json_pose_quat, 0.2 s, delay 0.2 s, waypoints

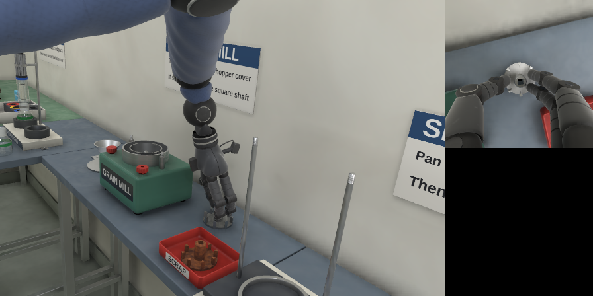R 843 -238 44, 25 -7 -96, -26 -97 0, 32, tips 0 -28 177, 15 27 178, -15 27 178. Base. Camera 280 -866 482, 63 71 -31, 76 -64 9
{"arm": {"position": [0.843, -0.238, 0.044], "rotation": [0.018, 0.983, -0.130, 0.132], "gripper": 0.032, "thumb": [0.000, -0.028, 0.177], "index": [0.015, 0.027, 0.178], "middle": [-0.015, 0.027, 0.178]}, "base": [0.000, 0.000, 0.000]}

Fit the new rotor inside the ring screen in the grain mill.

{"arm": {"position": [0.844, -0.238, 0.044], "rotation": [0.019, 0.982, -0.138, 0.129], "gripper": 0.019, "thumb": [0.000, -0.017, 0.173], "index": [0.015, 0.018, 0.176], "middle": [-0.015, 0.018, 0.176]}}
